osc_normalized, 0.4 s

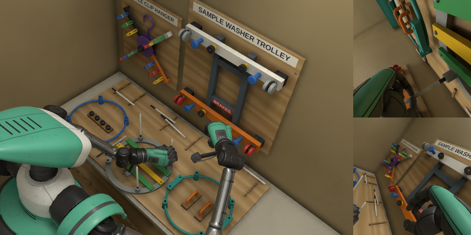R 545 -207 1163, 30 37 -88, 55 69 48, 17, tips 15 31 124, 23 62 125, 6 63 125, -10 40 66, -21 39 59. L 540 -47 948, 97 14 -21, -14 99 4, 0, tips 18 -36 107, 19 -53 108, 7 -45 63, -10 -43 56, -22 -42 51. Base. Camera -187 -659 2204, 51 43 -75, 69 -73 6

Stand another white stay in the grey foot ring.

[0.000, 0.000, 0.004, 0.000, 0.000, 0.000, 0.65, 0.000, 0.000, 0.000, 0.000, 0.000, 0.000, 0.000, 0.000, 0.000, 0.000, 0.000, 0.000, 0.000, 0.000, 0.000, 0.000, 0.000, 0.000, 0.000, 0.000, 0.000, 0.97, -0.007, 0.048, 0.013, -0.006, -0.048, 0.017, 0.000, 0.000, 0.000, 0.000, 0.000, 0.000, 0.000, 0.000, 0.000, 0.000, 0.000, 0.000]
